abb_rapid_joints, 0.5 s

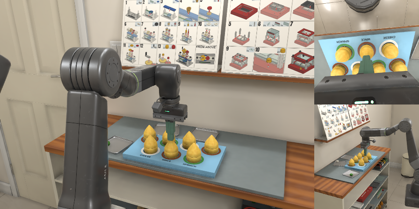R joints 5 29 69 0 82 6, 566 -115 928, 1 0 -100, 21 98 0, 0. Torso joints 267. Base. Camera -307 -278 1385, 91 22 -35, 22 -98 -4
MoveAbsJ [5.5,28.8,68.9,-0.2,81.9,6.5], vmax, fine, tool0;
g_MoveTo 0.0;
Set_torso [266.8];
Set_base [0.0,0.0,0.0];

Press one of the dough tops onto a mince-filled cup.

MoveAbsJ [1.8,28.3,66.5,-0.1,85.3,10.2], vmax, fine, tool0;
